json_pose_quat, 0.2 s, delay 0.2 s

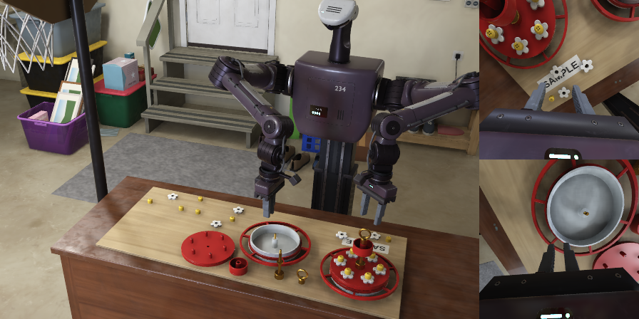R 519 -67 90, 0 0 -100, 99 -13 0, 16. L 455 232 120, 5 -4 -100, -58 -81 0, 48. Base. Camera 1754 374 954, -81 -36 -46, -41 91 1
{"right": {"position": [0.519, -0.067, 0.090], "rotation": [0.001, 0.750, 0.661, 0.001], "gripper": 0.016}, "left": {"position": [0.455, 0.232, 0.120], "rotation": [0.012, 0.951, -0.307, 0.031], "gripper": 0.048}, "base": [0.000, 0.000, 0.000]}

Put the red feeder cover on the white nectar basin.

{"right": {"position": [0.588, -0.133, 0.090], "rotation": [-0.001, 0.828, 0.560, -0.001]}, "left": {"position": [0.466, 0.236, 0.054], "rotation": [0.001, 0.965, -0.260, 0.001]}}
